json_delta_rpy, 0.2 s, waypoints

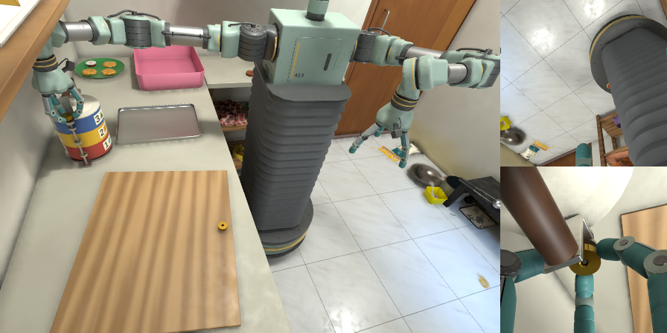R 199 -798 212, 0 0 -100, 73 68 0, 26, tips 0 -21 146, 19 10 146, -18 11 146. L 438 114 237, 0 0 -100, 0 -100 0, 142, tips 0 82 147, 71 -41 147, -71 -41 147. Base. Camera 987 -434 732, -70 20 -69, 18 98 10

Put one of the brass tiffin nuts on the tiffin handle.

{"right": {"position": {"x": 2.8, "y": -0.3, "z": 0.2}, "rotation": {"roll": 0.1, "pitch": 0.0, "yaw": 21.0}, "grip": 0.27, "thumb": {"thumb_x": 0.0, "thumb_y": -8.0, "thumb_z": 0.0}, "index": {"index_x": 7.0, "index_y": 4.0, "index_z": 0.0}, "middle": {"middle_x": -7.0, "middle_y": 4.0, "middle_z": 0.0}}, "left": {"position": {"x": -0.1, "y": -0.3, "z": 0.1}, "rotation": {"roll": 0.0, "pitch": -0.1, "yaw": 0.0}}, "base": {"forward": -0.2, "left": 0.0, "turn_left": 0.0}}
